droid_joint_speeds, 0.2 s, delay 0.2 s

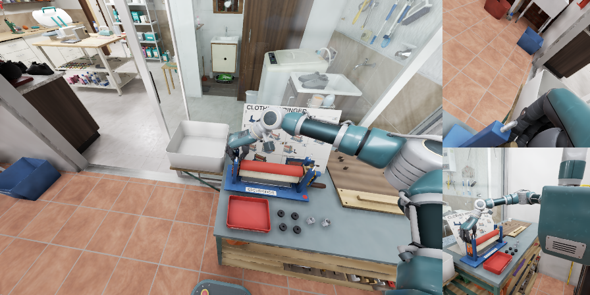R joints 90 35 -100 89 117 -51 -47, 539 7 156, 0 1 -100, 0 100 1, 6, tips 15 34 124, 21 55 126, 4 56 125, -12 61 122, -28 59 109. Torso joints 792. Base. Camera 134 9 635, 69 10 -72, 14 -99 0

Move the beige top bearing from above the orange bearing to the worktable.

[0.07, 0.02, 0.05, 0.04, 0.02, -0.07, 0.06, 1.00, 0.000, 0.000, 0.000, 0.000, 0.000, 0.000, -0.001, -0.008, -0.002, 0.000, 0.000, 0.000, 0.000, 0.000, 0.000, 0.000, 0.000, 0.000, 0.00]
